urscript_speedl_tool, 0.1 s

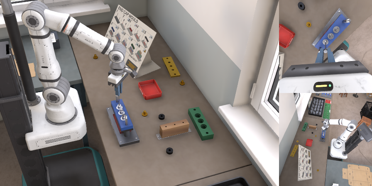R -104 1080 1280, -2 100 0, -46 0 -89, 12. Base. Camera 2015, 0 65 76, 100 0 0

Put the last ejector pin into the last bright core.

speedl(in_tool([0.001, -0.001, 0.105, 0.00, 0.00, 0.00]), a=5)
rq_move(254)
set_base([0.000, 0.000, 0.00])
